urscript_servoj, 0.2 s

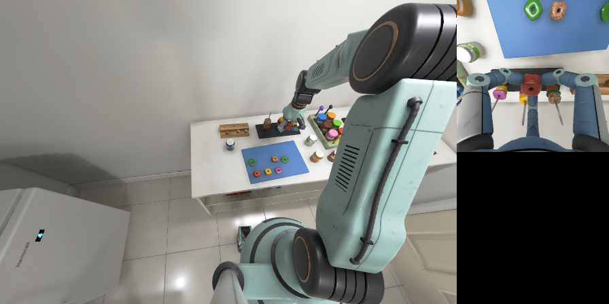R joints 8 34 99 1 43 -75, 509 -70 137, 0 0 -100, 40 92 0, 30, tips 0 -25 132, 20 11 133, -18 10 132. Torso joints 317. Base. Camera 35 211 731, 49 0 -87, 1 -100 0
servoj([0.1334, 0.5871, 1.7311, 0.0112, 0.7482, -1.3047])
rq_move(202)
set_thumb([0.000, -0.025, 0.132])
set_index([0.020, 0.011, 0.133])
set_middle([-0.018, 0.010, 0.132])
set_torso([0.317])
set_base([0.000, 0.000, 0.0000])

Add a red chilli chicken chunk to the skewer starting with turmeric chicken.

servoj([0.1775, 0.6292, 1.5659, 0.0166, 0.8632, -1.3598])
rq_move(228)
set_thumb([0.000, -0.023, 0.131])
set_index([0.017, 0.009, 0.131])
set_middle([-0.016, 0.009, 0.131])
